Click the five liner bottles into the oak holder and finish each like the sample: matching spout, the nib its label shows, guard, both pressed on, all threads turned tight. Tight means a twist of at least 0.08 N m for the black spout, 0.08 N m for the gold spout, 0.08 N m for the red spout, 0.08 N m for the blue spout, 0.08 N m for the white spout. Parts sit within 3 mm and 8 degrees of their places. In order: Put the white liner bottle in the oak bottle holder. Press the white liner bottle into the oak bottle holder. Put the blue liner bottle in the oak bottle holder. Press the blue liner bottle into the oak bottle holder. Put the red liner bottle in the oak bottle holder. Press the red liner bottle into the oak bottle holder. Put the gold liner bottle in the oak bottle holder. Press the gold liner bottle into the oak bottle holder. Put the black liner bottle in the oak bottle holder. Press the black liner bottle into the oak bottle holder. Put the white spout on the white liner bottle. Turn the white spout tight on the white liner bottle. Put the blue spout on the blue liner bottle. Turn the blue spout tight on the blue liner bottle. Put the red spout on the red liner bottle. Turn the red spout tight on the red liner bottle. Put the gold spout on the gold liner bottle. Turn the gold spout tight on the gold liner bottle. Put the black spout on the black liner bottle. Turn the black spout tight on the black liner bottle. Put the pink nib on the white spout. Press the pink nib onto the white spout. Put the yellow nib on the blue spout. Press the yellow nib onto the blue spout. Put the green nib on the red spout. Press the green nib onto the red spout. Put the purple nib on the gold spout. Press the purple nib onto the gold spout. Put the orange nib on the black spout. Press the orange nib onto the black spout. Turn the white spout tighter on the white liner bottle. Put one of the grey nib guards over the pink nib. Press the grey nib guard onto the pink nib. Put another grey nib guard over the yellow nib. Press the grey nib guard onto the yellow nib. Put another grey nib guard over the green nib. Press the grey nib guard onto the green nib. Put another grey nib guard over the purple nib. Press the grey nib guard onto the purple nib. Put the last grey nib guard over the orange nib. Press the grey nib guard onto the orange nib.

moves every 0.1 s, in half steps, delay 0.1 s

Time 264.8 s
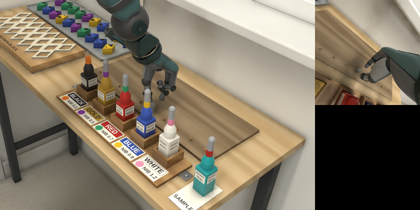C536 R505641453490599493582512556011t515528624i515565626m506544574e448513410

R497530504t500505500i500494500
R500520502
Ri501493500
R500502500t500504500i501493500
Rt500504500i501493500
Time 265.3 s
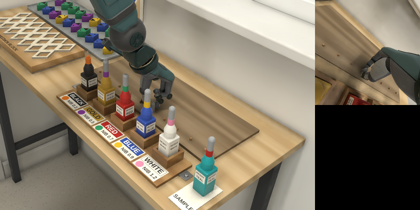C536 R504647454490599493582512556004t515532624i516559626m506544574e449516411

Rt500502499i500496498
Rt500506498i501493497m500500498
R498496500t500508497i501492496m500500497
R498470500t501508498m500500497
R494440501t501508498i501491497m500500497
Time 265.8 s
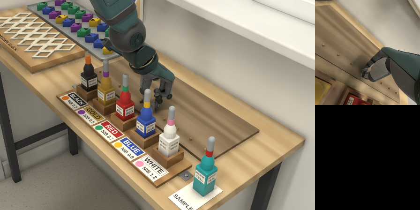C536 R504646454490599493582512556002t515534624i516557626m506544572e449514411

R481414505500496498500m500500497
R468402513500494498500m500500497
R446412520503490496500
R425428527503486496500m500500497
R406446534505484495500
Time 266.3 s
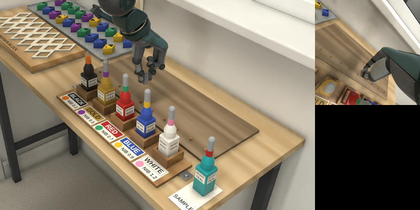C536 R495624457493600494579509561002t515533624i516557625m506544569e437494409

R395458541505480495500
R393466540505478495500m500500497
R397472539505480495500
R416484532505484497500
R440496523504488499500m500501498
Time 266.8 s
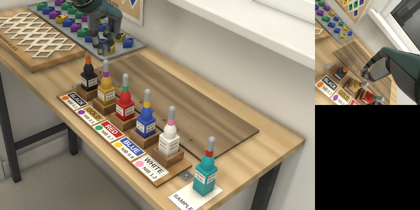C536 R469613466499600498567502575002t515533624i516557625m506544565e423484411

R467502515
R487502506500498500500
hold
R500500502500500500500
R500500502
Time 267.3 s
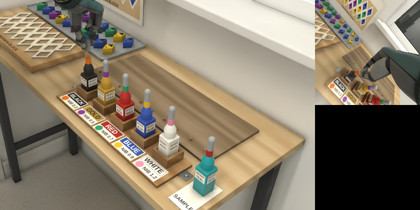C536 R463613469500600500563500577002t515533624i516557625m506545563e421483412

R497500504502504502500
R497504504506506503500
R497512504504504503500
R498520500
R500522500
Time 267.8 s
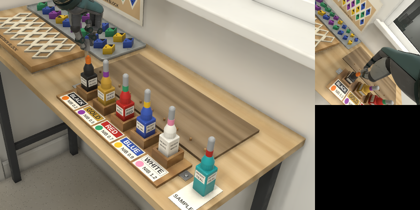C536 R463615470498600502566500575002t515533624i516557625m506545563e422485413

R502520500
R500514500
R500508500t502506498i501494498
Rt500502500i500498500
R502500500t500499500i500501500
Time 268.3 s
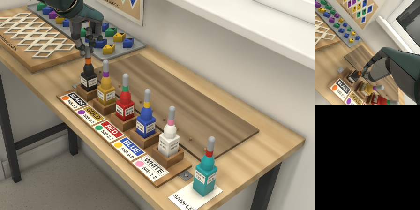C536 R463619470498600502566500575003t515533624i516557626m506545563e423487415

Rt500497500i500503500
R500498500t500495500i499505500
Rt500494500i499508500m500498503
Rt500497500m500499503
Rt501500500i500503500m500499507
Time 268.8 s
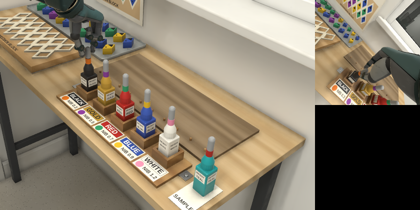C536 R463619470498600502566500575011t515527624i515564626m506544564e423487415

R502496500m500500504
R504480503t500501500
R507464507498498500500m500500502
R512468514496496499500m500500502
R515488519494494499500m500500502
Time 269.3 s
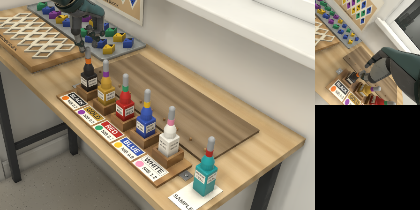C536 R464614471499600501565500576011t515528624i515565626m506544570e421484413

R510508514m500500502
R501522504m500500502
R497530495m500500502
R497540493m500500502
R499542496
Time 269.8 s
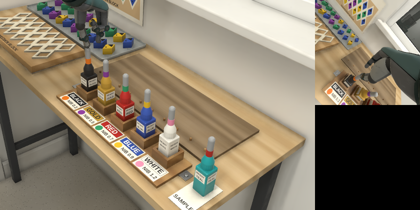C536 R465614473499600499563501577010t515530623i515565626m507543573e422486414

hold
Rt500497502
hold
R500536498t501489502i500507499
R501520496t501479502i500514499
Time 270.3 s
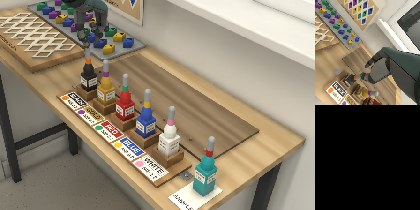C536 R465614473498600498563503577010t515530623i515566626m507543574e422486414

R501498494t501477502i500513500
R497476481502502498500t501476501
R495450467505504497500t500493500
R490436446502506498500t500504500
R490434432500508498500t500507500
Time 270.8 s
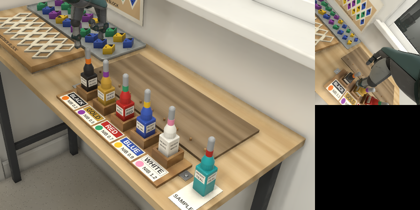C536 R464608468499600499565501576039t516507625i515579626m507543574e418478407

R489436424500510498500
R489442425500510498500t500503500
R491454438500508500500
R495468457500506500500
R498484475
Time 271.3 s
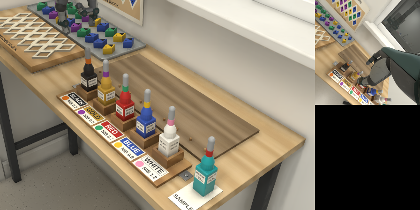C536 R461592449500600500571499571032t516514625i515579626m507543574e408467391

hold
R502500498
hold
hold
hold
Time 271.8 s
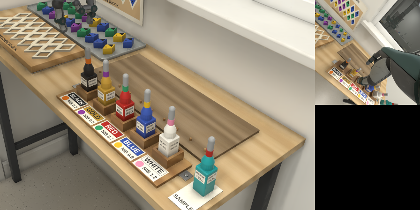C536 R461592448500600500571500570032t516514625i515579626m507543574e408466390

hold
hold
hold
hold
hold
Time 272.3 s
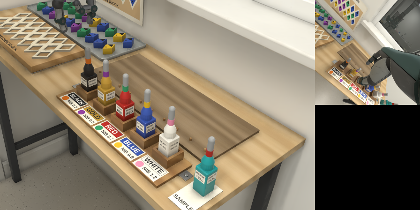C536 R461592448500600500571500570032t516514625i515579626m507543574e408466390

hold
